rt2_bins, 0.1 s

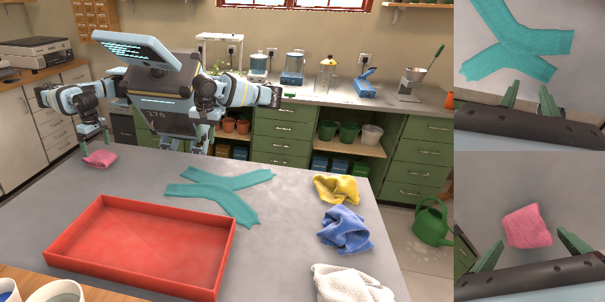R 465 -163 878, 1 0 -100, 99 -14 1, 110. L 452 319 979, 0 0 -100, 0 -100 0, 41. Base. Camera 1354 598 1476, -85 -18 -50, -22 97 2

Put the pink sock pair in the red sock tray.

0 128 128 126 128 128 133 1 128 128 128 128 128 128 161 128 128 128
